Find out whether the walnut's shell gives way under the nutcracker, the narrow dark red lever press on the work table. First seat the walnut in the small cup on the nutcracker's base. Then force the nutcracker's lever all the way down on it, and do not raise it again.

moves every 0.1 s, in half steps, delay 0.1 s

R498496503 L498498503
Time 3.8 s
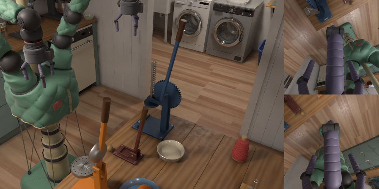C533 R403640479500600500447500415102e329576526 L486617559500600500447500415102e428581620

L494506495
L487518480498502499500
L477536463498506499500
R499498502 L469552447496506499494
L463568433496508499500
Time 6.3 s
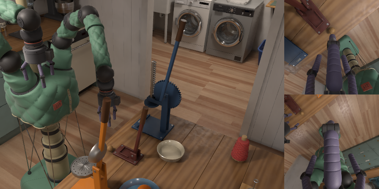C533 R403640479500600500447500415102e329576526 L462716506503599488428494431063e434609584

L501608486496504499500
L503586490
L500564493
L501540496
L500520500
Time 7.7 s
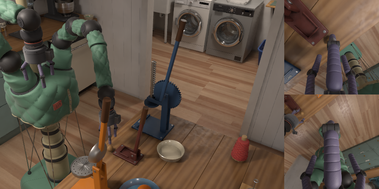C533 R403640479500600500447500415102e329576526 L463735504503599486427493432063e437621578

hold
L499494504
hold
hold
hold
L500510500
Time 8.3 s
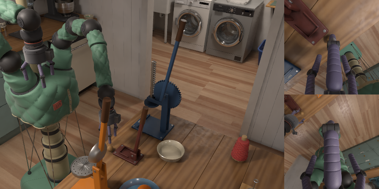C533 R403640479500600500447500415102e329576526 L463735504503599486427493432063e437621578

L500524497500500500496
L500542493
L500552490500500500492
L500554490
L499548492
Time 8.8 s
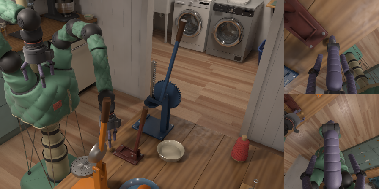C533 R403640479500600500447500415102e329576526 L463744502503599487427493432055e438627575

L499536494
L500526497
hold
L499504502498500499497
L499498502
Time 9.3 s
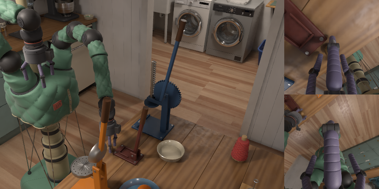C533 R403640479500600500447500415102e329576526 L463748501503599486427493432055e438632573

L498498503500500500469
L499496502
hold
hold
hold
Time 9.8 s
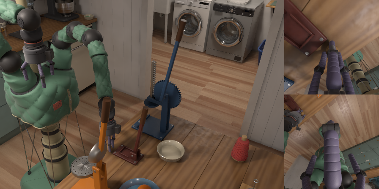C533 R403640479500600500447500415102e329576526 L463748501503599487427493432029e438632573

hold
L499498504498500499491
hold
hold
L499498502500500500500
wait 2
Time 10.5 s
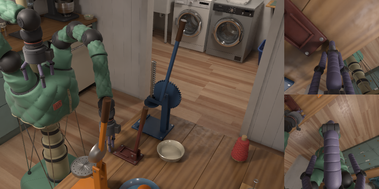C533 R403640479500600500447500415102e329576526 L463748501503599486427493432029e438632573

hold
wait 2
L500486503
L500472503500496500500
L500454503500482500500
L503440502500466500500
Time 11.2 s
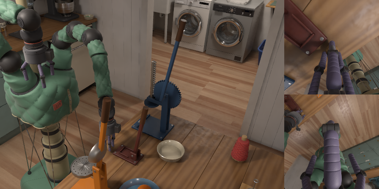C533 R403640479500600500447500415102e329576526 L463744501504599487430493429029e437630574

L517434500500454500500
L536434495500444500500
L561452488500440500500
L579470481500438500500
L586488482500438500500
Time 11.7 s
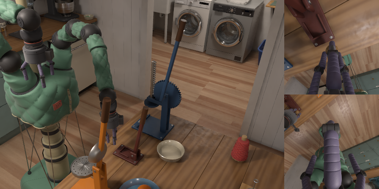C533 R403640479500600500447500415102e329576526 L471735499508599489458493409029e437628574

L583496482500440500500
L568510486498446499500
L549522491498452499500
L528528496500466497500
L516524499
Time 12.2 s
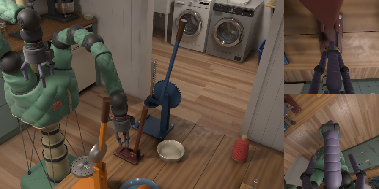C533 R403640479500600500447500415102e328576526 L484738496511599492493493400029e440639571

L504514501
hold
hold
hold
hold
L500506503
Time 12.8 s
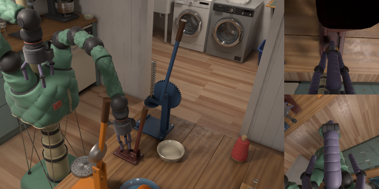C533 R403640479500600500447500415102e328576526 L484740495512599493496493400029e440641570

L502516501
L502522501
L500522500
L499516502
L499510502500500500512
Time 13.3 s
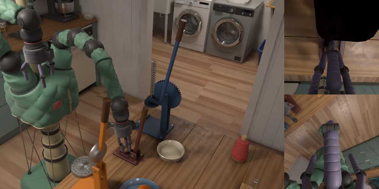C533 R403640479500600500447500415102e328576526 L485744495512599493496493400029e440645569

hold
hold
hold
hold
hold
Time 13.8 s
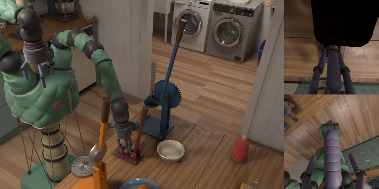C533 R403640479500600500447500415102e328576526 L485745495512599493496494400041e440646569

hold
hold
L499478504
L498458503
L496432505497500498500
L496414505495500494503
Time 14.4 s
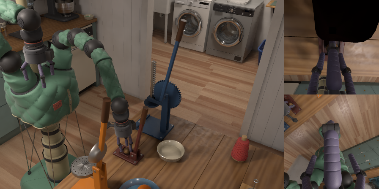C533 R403640479500600500447500415102e328576526 L484739495513599492496493400041e440642570

L496394505491500488500
L499378504489500484507
L500366503489500482500
L502356501489500482512
L502352501489500482500
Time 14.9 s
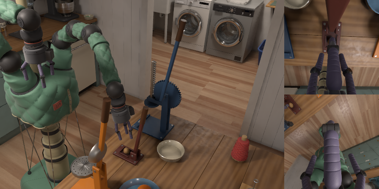C533 R403640479500600500447500415102e329576526 L484718495522596486495487401053e436622576

L504350501489500482500
L504350501487500480500
L504352501487500480500
L510352497487500480500e475432534
L519354492489500482500e480446523
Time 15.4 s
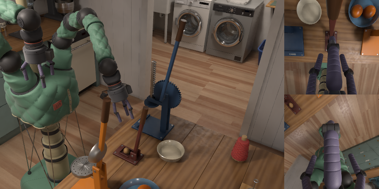C533 R403640479500600500447500415102e329576526 L486689495535591478493479402053e431605585

L538366479490500483500
L561386465492500487500
L580422453
L591458445
L587494450
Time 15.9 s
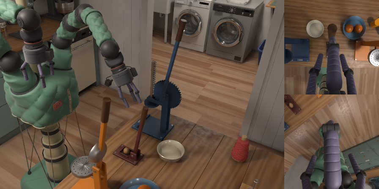C533 R403640479500600500447500415102e329576526 L499668486542587474491475403053e431607580

L577518457
L552534471
L528542486498500499485
L504542501500500500500
L488536513502500504500
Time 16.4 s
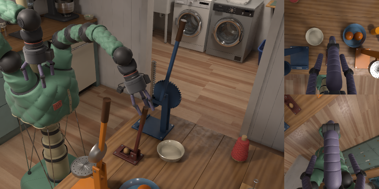C533 R403640479500600500447500415102e328576526 L508675481542587474491476403053e435624571

L466524525508500513500
L448510536515500524500
L431512546520500533500
L424514548523500537500
L429512545520500533500
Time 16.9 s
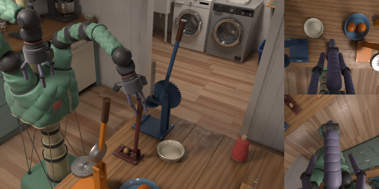C533 R403640479500600500447500415102e329576526 L499678486529594482494483402039e435621572

L439504539517500528500
L456500529513500520500
L472496521509500514500
hold
L494496508
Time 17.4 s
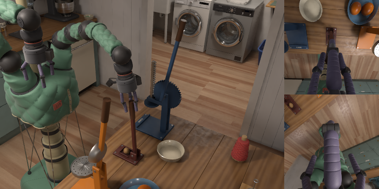C533 R403640479500600500447500415102e328576526 L491679491516598490496491400038e435621572

hold
L498496506500500500484
hold
hold
hold
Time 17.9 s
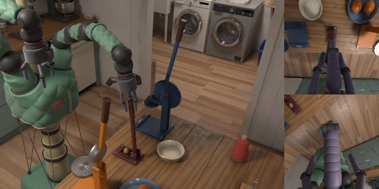C533 R403640479500600500447500415102e328576526 L490679491515598491496491400027e435621572

hold
hold
L498498503500500500492
hold
hold
hold
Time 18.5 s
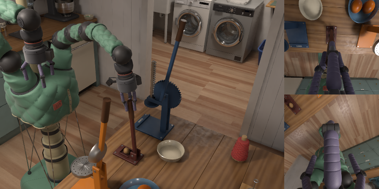C533 R403640479500600500447500415102e328576526 L490679491515598491496492400027e435622571

L482500514498500499500
L466502525497500498500
L443508540496500495500
L429512549495500494504
R499496504 L414520558494500491504
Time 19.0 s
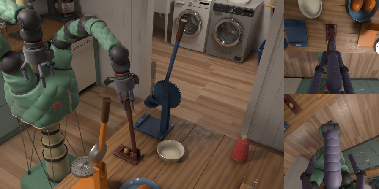C533 R403640479500600500447500415102e328576526 L484680496518598489496490401026e432609580

L403526563494500491506
L399536565494502491504
L397546568496500492500
L401560566496500495500
L406570562496500495490
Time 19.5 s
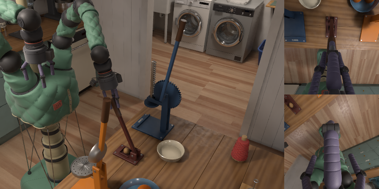C533 R403640479500600500447500415102e329576526 L467687506525595484495485401029e424594594

L414580558496500495490
L422586551498500493490
L434586545498500496500
L443586540498500496500
L453582533498500496500e496520482
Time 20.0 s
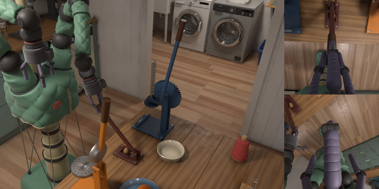C533 R403640479500600500447500415102e329576526 L450704517532592480493481402031e419594597

L461576529498500496500
L469570522498500496500
L476562519
L482552514498500499500
L486544512
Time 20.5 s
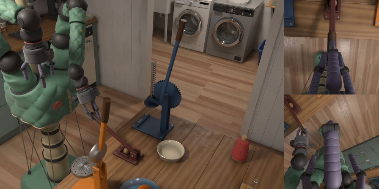C533 R403640479500600500447500415102e329576526 L444718521536590477493479403032e418599594

L490538510
L491538508
L490544510
L491546508
L495530506
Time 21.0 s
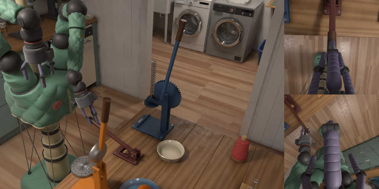C533 R403640479500600500447500415102e329576526 L442725522537590477492478403032e418603592

L496528505
L496530505
L498534506
L499536504
L499536504
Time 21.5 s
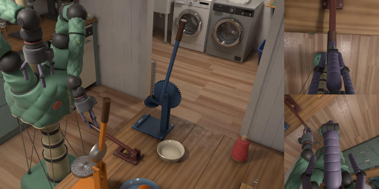C533 R403640479500600500447500415102e329576526 L440732523536590477492478403032e418608590

L499534504502500501500
L499532504
L500530503
L500526503
L500522503
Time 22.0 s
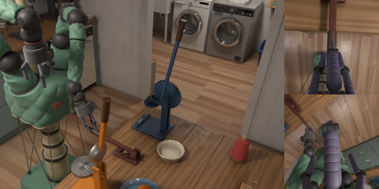C533 R403640479500600500447500415102e329576526 L440739523537590477492478403032e419613587

L500518503
hold
hold
hold
hold
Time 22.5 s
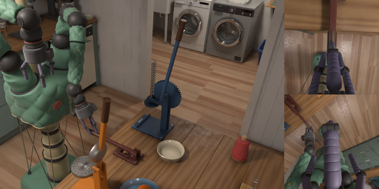C533 R403640479500600500447500415102e329576526 L440741523537590477492478403032e419614587

L500506503500500503510
L500504503500500503517
L500502503
hold
hold
L502498501
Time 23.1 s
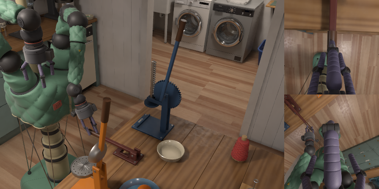C533 R403640479500600500447500415102e329576526 L440742523536591477492479403050e419615587

hold
L499494504500500500504
L499482504503500502500
L496466505504500505505
L495446504506500509500
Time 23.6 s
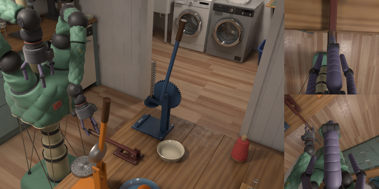C533 R403640479500600500447500415102e329576526 L440741523535591478493479402056e419613587

L492428507506500509507
L492410507507500510500
L491398508508500513506
L491398508508500513500
L490406507508500513504
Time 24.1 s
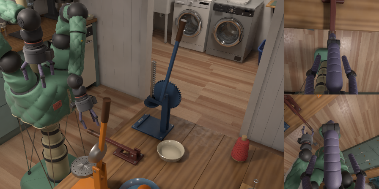C533 R403640479500600500447500415102e329576526 L439726524529594482494483402070e419600592

L490422507506500512500
L492436507507500510500
L495458504
hold
hold
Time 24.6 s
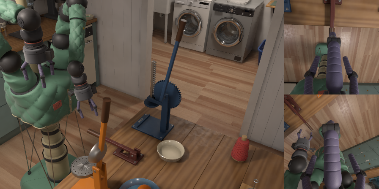C533 R403640479500600500447500415102e329576526 L437712525522597486495487401074e418593596

hold
hold
hold
hold
hold
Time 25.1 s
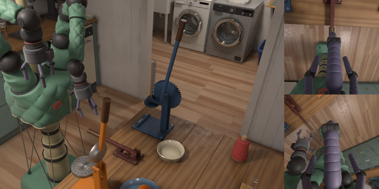C533 R403640479500600500447500415102e329576526 L437712525522597487495487401074e418593596

hold
hold
hold
hold
hold
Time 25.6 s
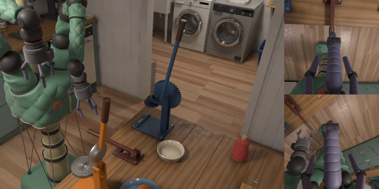C533 R403640479500600500447500415102e329576526 L437712525522597487495487401074e418593596

done
